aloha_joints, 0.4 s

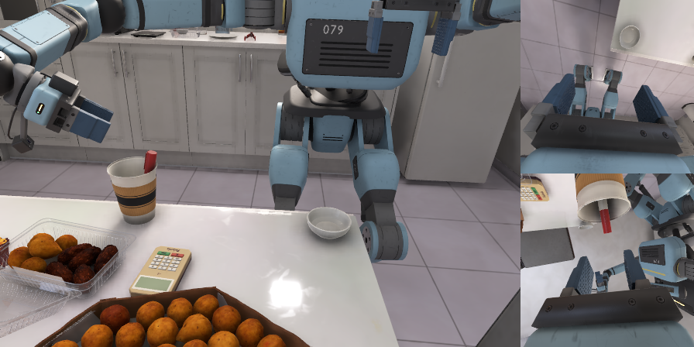R joints 87 61 -98 62 148 -100 -108, 617 -518 200, -28 80 -54, -94 -33 1, 50. L joints 102 13 -86 84 -79 98 -107, 589 -16 345, 0 0 -100, 0 -100 0, 94. Torso joints 229. Camera 1190 -218 411, -89 -3 -45, -5 100 3
[1.774, 0.219, -1.495, 1.473, -1.384, 1.709, -1.866, 1.00, 1.523, 1.063, -1.714, 1.085, 2.584, -1.741, -1.883, 0.54, 0.229]

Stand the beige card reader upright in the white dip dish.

[1.774, 0.219, -1.495, 1.473, -1.384, 1.708, -1.866, 1.00, 1.577, 0.923, -1.717, 0.994, 2.425, -1.839, -1.968, 0.84, 0.229]
